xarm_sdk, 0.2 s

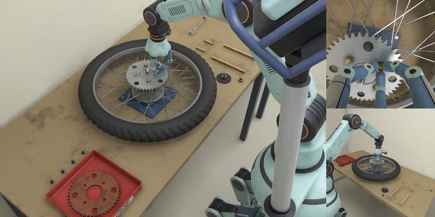R 523 19 153, 1 0 -100, -97 24 -1, 10, tips 0 -13 146, 11 6 146, -11 6 146. Base. Camera -168 777 1083, 44 -49 -75, -76 -66 -1
arm.set_servo_cartesian([523.0, 19.1, 153.3, -179.4, 0.0, -104.1])
arm.set_gripper_position(58)
arm.move_thumb(0.0, -12.5, 145.9)
arm.move_index(11.2, 6.2, 145.7)
arm.move_middle(-11.4, 6.5, 145.7)
base.move(0.0, 0.0, 0.0)

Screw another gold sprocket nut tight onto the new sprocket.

arm.set_servo_cartesian([522.7, 18.4, 148.9, -178.3, 2.8, -104.1])
arm.set_gripper_position(0)
arm.move_thumb(0.0, -11.0, 145.3)
arm.move_index(7.6, 4.5, 143.8)
arm.move_middle(-7.8, 5.0, 143.8)
base.move(0.1, 0.1, 0.0)
